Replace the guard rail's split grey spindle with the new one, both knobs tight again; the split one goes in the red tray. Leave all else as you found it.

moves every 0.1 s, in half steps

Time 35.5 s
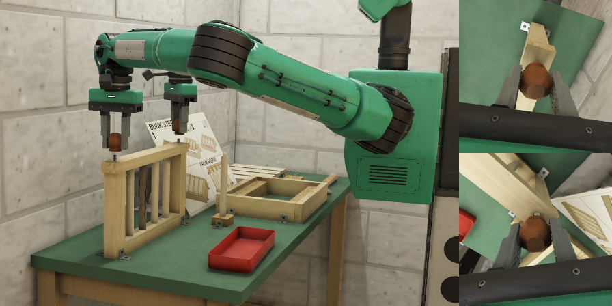C509 R468554678500600500447500585034e526511750 L437555601500600500403500524033e497501529

R575478468500490500500 L555474483e521490471
R596496457500488500500 L579498474e531500451
R608506450500486500500 L592514469
R610508452498486499500 L592524469
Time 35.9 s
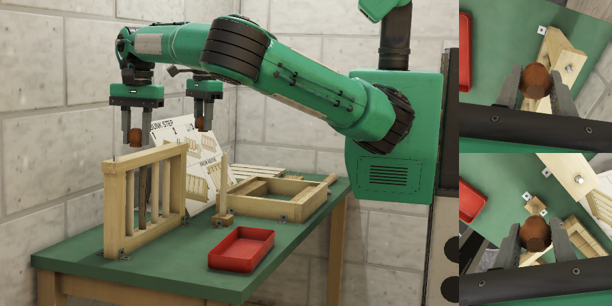C509 R486552670499600501440499580034e528509752 L451554597499600500403499524033e504500520

R606510454498488499500e502496501 L579544474
R603518454498488499500e496496492 L564566480
R596540457500484497500e488510486 L541584488
R582564463500482497500e482530487 L521590495
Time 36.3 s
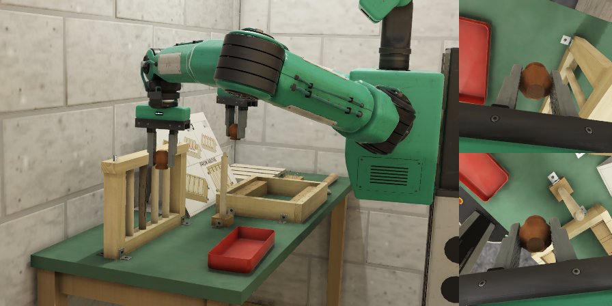C509 R507557661499600500432500574034e528508751 L465566592500600500403500524033e509506511

R557590477500484500500e481546489 L507598500
R530604490500486500500e484558495 L503596502
R514614498498486499500e487568498 L503596502
R507616500498486499500e490568500 L503596502
